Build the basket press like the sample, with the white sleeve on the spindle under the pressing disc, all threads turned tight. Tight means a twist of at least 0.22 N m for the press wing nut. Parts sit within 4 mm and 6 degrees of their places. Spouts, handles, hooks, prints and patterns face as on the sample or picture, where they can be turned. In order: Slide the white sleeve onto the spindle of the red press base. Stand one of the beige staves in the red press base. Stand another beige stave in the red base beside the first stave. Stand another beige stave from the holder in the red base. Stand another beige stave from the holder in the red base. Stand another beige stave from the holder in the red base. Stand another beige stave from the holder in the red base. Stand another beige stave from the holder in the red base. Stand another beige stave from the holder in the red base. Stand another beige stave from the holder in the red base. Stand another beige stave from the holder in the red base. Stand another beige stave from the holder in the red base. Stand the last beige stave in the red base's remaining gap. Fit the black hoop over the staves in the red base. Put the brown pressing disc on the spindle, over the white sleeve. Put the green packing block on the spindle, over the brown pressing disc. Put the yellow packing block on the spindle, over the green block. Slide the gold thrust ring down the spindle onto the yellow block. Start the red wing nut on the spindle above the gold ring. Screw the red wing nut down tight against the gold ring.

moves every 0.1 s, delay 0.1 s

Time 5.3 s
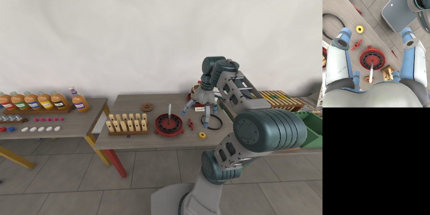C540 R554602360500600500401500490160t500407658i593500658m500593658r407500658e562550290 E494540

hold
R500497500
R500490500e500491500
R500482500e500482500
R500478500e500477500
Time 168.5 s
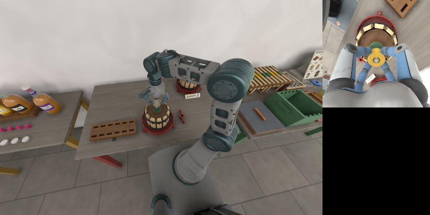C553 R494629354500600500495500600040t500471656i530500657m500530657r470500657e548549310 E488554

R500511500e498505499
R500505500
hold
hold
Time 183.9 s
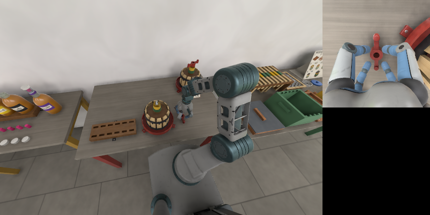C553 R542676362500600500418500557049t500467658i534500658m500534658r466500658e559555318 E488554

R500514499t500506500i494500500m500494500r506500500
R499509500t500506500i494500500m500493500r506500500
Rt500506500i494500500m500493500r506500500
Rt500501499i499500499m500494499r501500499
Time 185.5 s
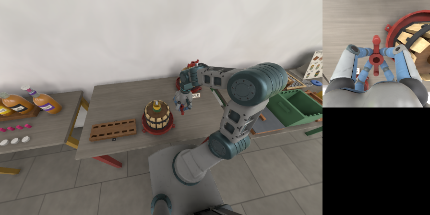C553 R533645361500600501420500561032t500475657i526500657m500526658r475500657e563547305 E488554

R461445495499521500500
R456449495500524500500
R452454495500525500500
R451464494500523500500
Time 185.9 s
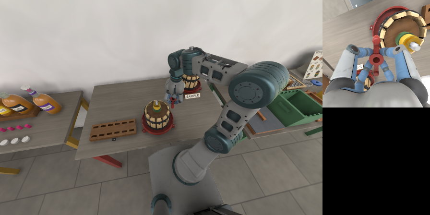C553 R517623358500600501442500582032t500475657i526500657m500526658r475500657e561545302 E488554

R454476493499519500500
R460488492499513501500
R468496492500509501500e484505508
R479501493500505501500
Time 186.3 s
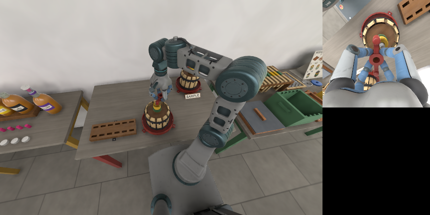C553 R499615355500600500464500593032t500475657i526500657m500526658r475500657e554545308 E488554

R488502495500503500500
R494501499
R498500500
R501499499500499501500
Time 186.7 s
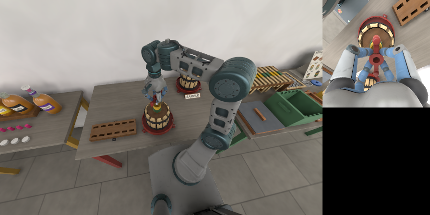C553 R494616354501600500468501595032t500475657i526500657m500526658r475500657e550547309 E488554

hold
hold
R500502500
R500505500
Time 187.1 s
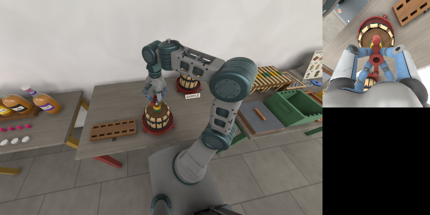C553 R494616354500600500468500595032t500475657i526500657m500526658r475500657e550547309 E488554

R500508500
R500508500
R500507500
R500505500
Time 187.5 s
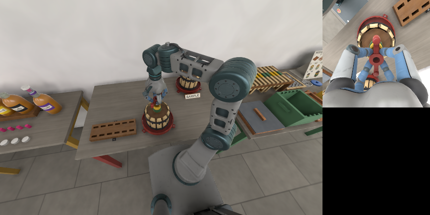C553 R494620354500600500468500595032t500475657i526500657m500526658r475500657e550547309 E488554

R500502500
R500501500500502500500
R500501500500512500500
R500501500500524500500
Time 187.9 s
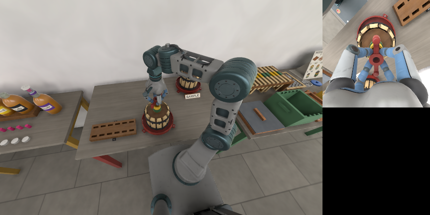C553 R494620354500600500471500596032t500475657i526500657m500525657r475500657e550547309 E488554

R499501500500539500500
R499501500500551500500
R500501500500556500500
R500501500500557500500
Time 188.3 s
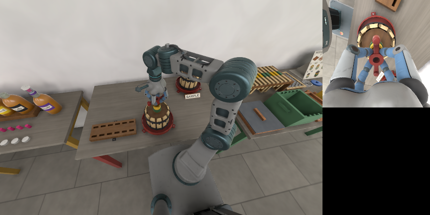C553 R494621354500600500530500595032t500475657i526500657m500525657r475500657e550547309 E488554

R500501500500557500500
R500501500500557500500
R500501500500557500500
R500501501500556500500t500524487i464499477m500464477r535499478
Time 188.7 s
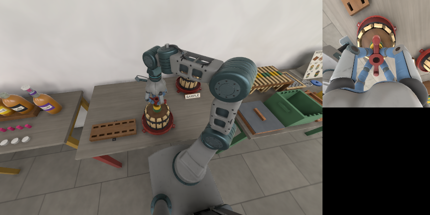C553 R494621354500600500591500542032t500475657i526500657m500525657r475500657e550547309 E488554

R500500501500546500500i464499477r535499478e499504499
R500500500500534500500t500524488i464499478r535499478
R500500500500519501500i464499478r536499478
Ri464499478r535499479
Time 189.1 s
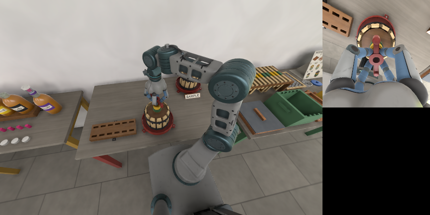C553 R493621354500600500598500483032t500475657i526500657m500525657r475500657e549548309 E488554

Ri464499478r535499478
Ri464499478r535499478
R500501500t500519491i472499485m500472484r528499485
Rt500506498i490500496m500490496r510500496
R500500500t500499500i501500500m500501500r499500500
Rt500497500i503500500m500503500r497500500
R500499500t500495500i505500500m500505500r495500500
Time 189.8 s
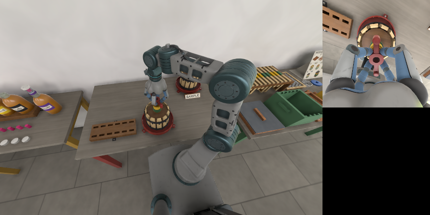C553 R494621354500600500598500480037t500472658i528500658m500528658r472500657e550548309 E488554

R500494500t500491500i509500500m500509500r491500500
R500488500
R500482501t500496500i504500500m500505500r495500500
R502479502m500501500
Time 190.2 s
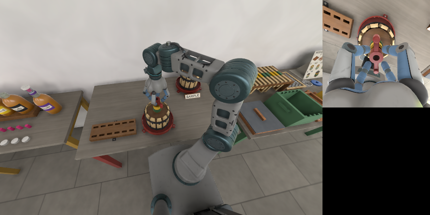C553 R494617354500600500598500480052t500464658i535500658m500535658r465500657e550548309 E488554

R509483507
R516490514
R521495517
R520498517
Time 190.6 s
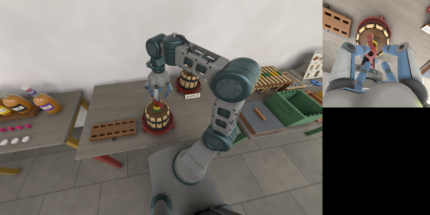C553 R498611358500600500598500481053t500464658i536500658m500536658r464500657e552547309 E488554

R513500510
hold
hold
hold
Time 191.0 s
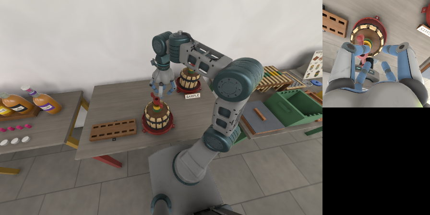C553 R503611361500600500598500481052t500464658i536500658m500536658r464500657e553547309 E488554

hold
Rt500501500
Rt500512501i498500502m500498502r503500502
Rt500529500i496500507m500499507r504500507
Rt500548493i492500509m500492508r508500509
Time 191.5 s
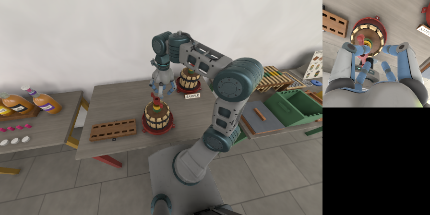C553 R503611361500600500598500481046t500471659i535500659m500535659r465500658e553547309 E488554

Rt500553483i490500507m500491507r509500508
Rt500539482i492500504
Rm500495501
Rt500508494i496500499m500496500r504500499
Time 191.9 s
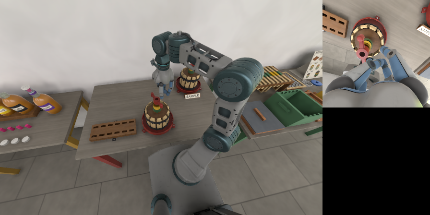C553 R503611361500600500598500481000t500522648i527500668m500532668r473500668e553547309 E488554

Rt500503497i493500496m500491497r506500496
Rt500496502i494500487m500488487r509500487
Rt500487506i494500471m500486470r504500471
Rt500483508i501500463m500492459r503500462
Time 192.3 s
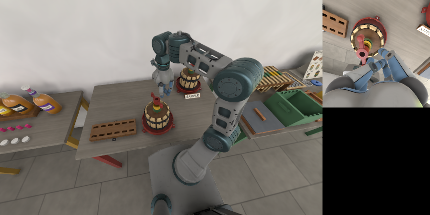C553 R503611361500600500598500481000t500520648i518500661m500529664r482500661e553547309 E488554

Rt500481509i504500469m500490466r496500471
Rt500486507m500493478r496500482
Rt500493502i502500492m500500490r497500492
Rt500496501i501500497r498500496
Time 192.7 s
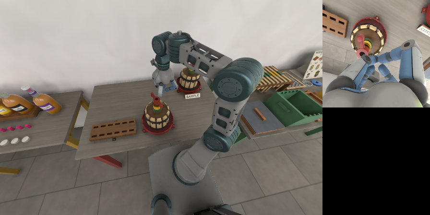C553 R503611361500600500598500481000t500502657i520500627m500521629r481500628e553547309 E488554

Rt500498501m500500496
R502504498
R504510494m500499499
R506517485t500501500m500499500
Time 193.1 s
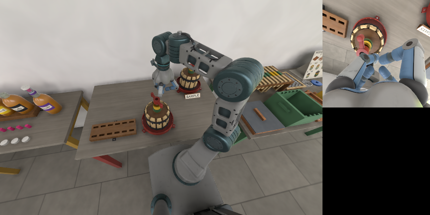C553 R503612360500600500598500480004t500499658i521500625m500522625r479500625e554547308 E488554

R507521476
R501517469
R492509466500499500500
R477503469500498500500
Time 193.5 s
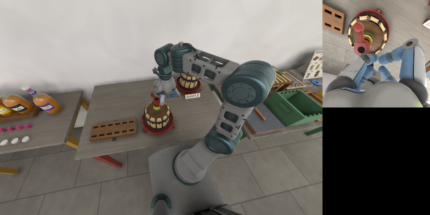C553 R505619352500600500598500481002t500500658i521500625m500521625r479500625e557546303 E488554

R466501477500498500500
R458501492499497499500
R458501508499496500500t500498501
R465502525500496500500
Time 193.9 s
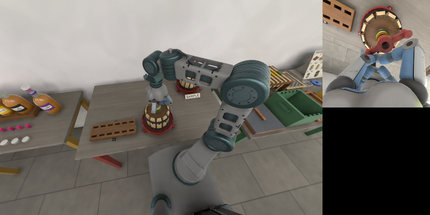C553 R492620343500600500599500484001t500501657i521500625m500521625r479500625e553546305 E488554

R477501536500496500500
R494501542500496500500t500498501
R510501542500496501500e494509517
R527500534501495501500
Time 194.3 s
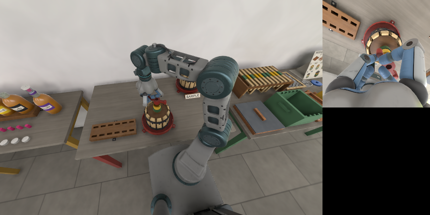C553 R483620358501600499600499490002t500500658i521500625m500521625r479500625e541550316 E488554

R538500522501494501500
R542500504501494500500
R541501487500494500500
R532500471500494500500t500502499
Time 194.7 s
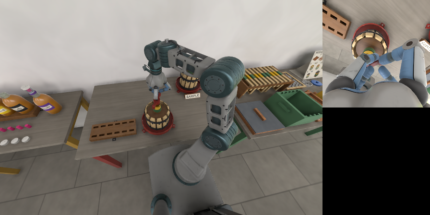C553 R496621365500600500600500498004t500498659i521500625m500521625r479500625e547550314 E488554

R520500461500494500500
R501500458500493499500
R485501460500492499500t500502499
R470501470499492500500
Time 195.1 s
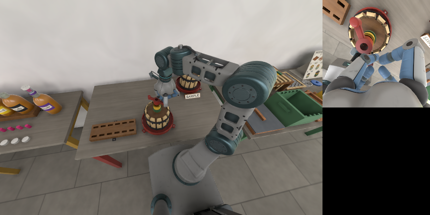C553 R504621351500600501600500507002t500500658i521500625m500521625r479500625e558546303 E488554

R460501483499493500500
R457501501499492500500
R460502516499492500500t500498501
R471501531500492500500
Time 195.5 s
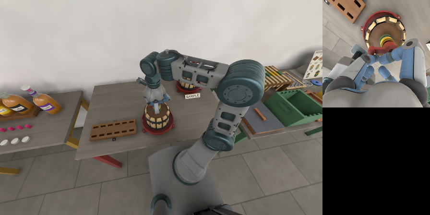C553 R488621344500600500598500520000t500502657i521500625m500521625r479500625e547547309 E488554

R485501541500492500500t500498501
R503501542500491500500t500498501
R519501539501491501500e501506512
R534500527501492501500e515502501
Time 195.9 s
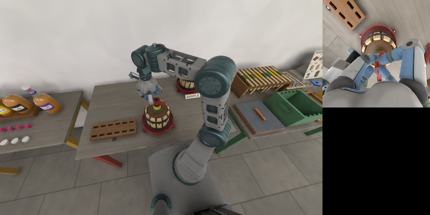C553 R483621358501600499595499531002t500500658i521500625m500521625r479500625e541550316 E488554

R542499513501492501500e523499491
R542500494500491500500e529492480
R537500478500491500500e529492472
R525501466500492499500t500502499e526492469
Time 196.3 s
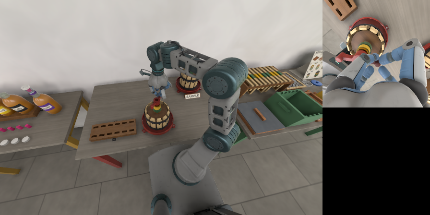C553 R498622364500600500590500543004t500498658i521500625m500521625r479500625e549549313 E488554

R511500458500492499500
R492500458500491500500
R477500464500491500500
R465501477499491499500
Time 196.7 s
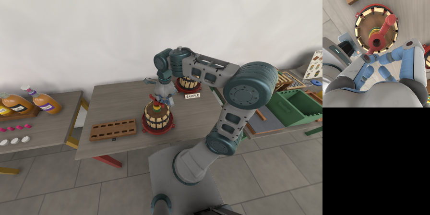C553 R504621349500600501584500554001t500501657i521500625m500521625r479500625e558546302 E488554

R458502491499492499500
R457502510499492500500t500498501
R464501525500492500500
R479501537500492501500t500498501
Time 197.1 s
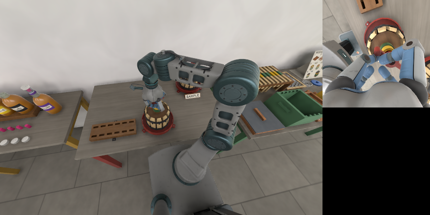C553 R486622346501600500576499565001t500501657i521500625m500521625r479500625e545548310 E488554

R494501542500492501500
R513500541500492501500
R527500534501492500500
R538500520501493500500t500501500
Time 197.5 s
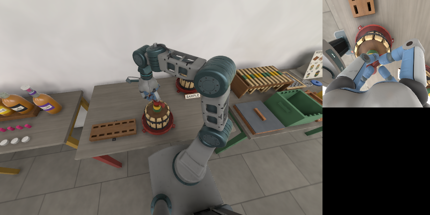C553 R486622362500600499568500574004t500498658i521500625m500521625r479500625e542550317 E488554

R543500504500493500500
R540500485500493500500t500502499
R532500471500494500500t500502499
R517500461500494500500t500502499
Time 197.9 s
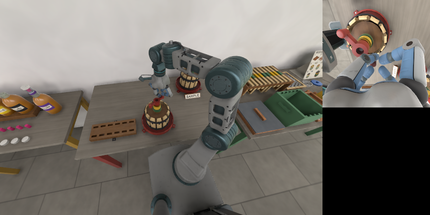C553 R500622363500600500561500580003t500499658i521500625m500521625r479500625e550548312 E488554

R502501457500494500500
R484501461500495499500
R471502469499495499500e491502497
R460501485499495500500t500498501
